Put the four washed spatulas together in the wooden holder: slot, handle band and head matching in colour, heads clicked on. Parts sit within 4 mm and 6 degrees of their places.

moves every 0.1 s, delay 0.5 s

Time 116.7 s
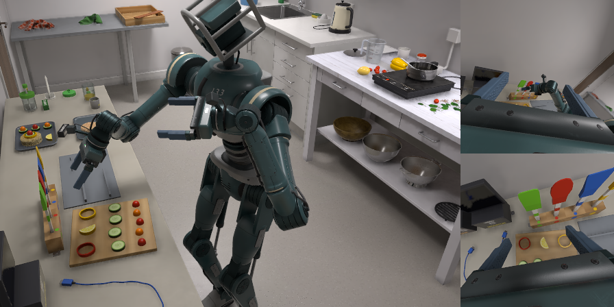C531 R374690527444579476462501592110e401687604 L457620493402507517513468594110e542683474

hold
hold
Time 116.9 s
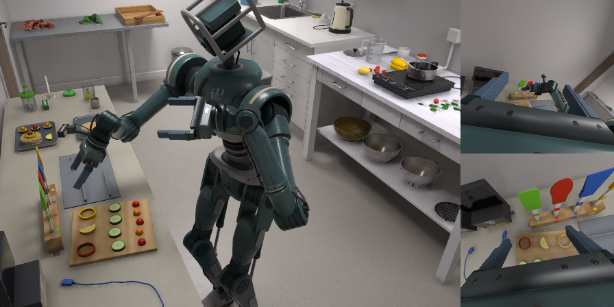C531 R374690527444579476462501592110e401687604 L457620493402507517513468594110e542683474

done
